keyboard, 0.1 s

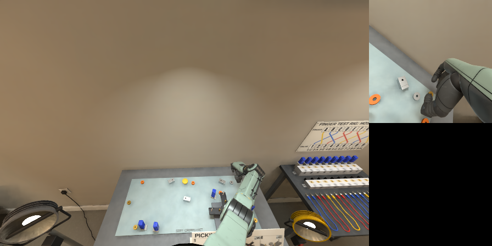R 369 895 556, 0 100 0, -10 0 99, 24, tips 22 26 129, 22 86 130, 7 52 90, -13 48 79. Base. Camera 1008, 0 60 80, 100 0 0

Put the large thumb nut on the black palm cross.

> f9
